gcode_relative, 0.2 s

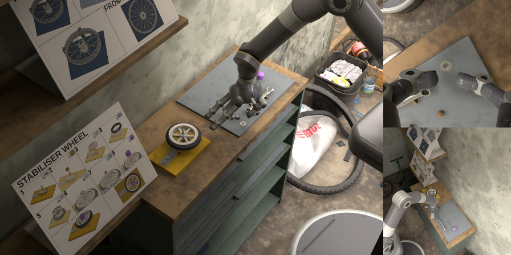R 541 198 49, 0 0 -100, 49 87 0, 24, tips 0 -24 158, 30 124 158, 0 23 160, -30 124 157. Camera -287 1280 1424, 49 -48 -73, -70 -71 0

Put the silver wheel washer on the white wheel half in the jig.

G91 G1 X-0.1 Y0.1 Z-18.2 A0.0 B0.0 C0.0 S24.0
